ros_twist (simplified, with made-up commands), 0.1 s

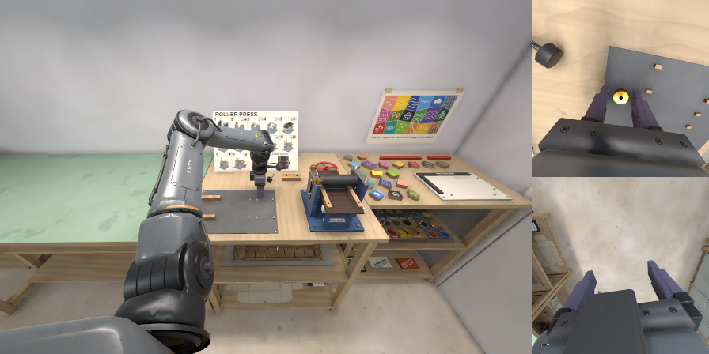R 420 -330 260, 0 0 -100, 0 -100 0, 94. L 226 759 15, 0 0 -100, -11 -99 0, 42. Base. Head 83 36. Camera 171 87 603, 10 80 -59, 99 -12 0

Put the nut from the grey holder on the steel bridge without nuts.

right_twist: {linear: {x: 0.000, y: 0.000, z: 0.000}, angular: {x: 0.00, y: 0.00, z: 0.00}}
right_gripper: {position: 0.094}
left_twist: {linear: {x: 0.001, y: 0.001, z: -0.008}, angular: {x: 0.00, y: 0.00, z: 0.00}}
left_gripper: {position: 0.002}
cmd_vel: {linear: {x: 0.000, y: 0.000}, angular: {z: 0.00}}
head: {pan: 0.00, tilt: 0.00}
